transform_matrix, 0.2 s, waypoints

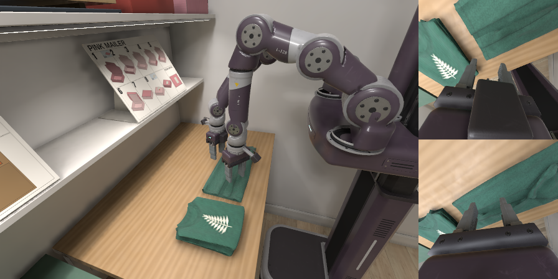R 496 24 881, 0 0 -100, -35 -94 0, 51. L 386 145 878, 0 0 -100, -64 -77 0, 50. Base. Camera 263 742 1410, 30 -80 -52, -94 -33 -4
right matrix: 0.938 -0.347 -0.003 0.496 -0.347 -0.938 0.000 0.024 -0.003 0.001 -1.000 0.881; gripper: 0.051
left matrix: 0.768 -0.640 0.002 0.386 -0.640 -0.768 -0.003 0.145 0.003 0.001 -1.000 0.878; gripper: 0.050
base: 0.000 0.000 0.000

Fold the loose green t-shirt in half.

left matrix: 0.769 -0.639 0.001 0.387 -0.639 -0.769 -0.002 0.134 0.002 0.001 -1.000 0.878
base: 0.000 0.010 0.000
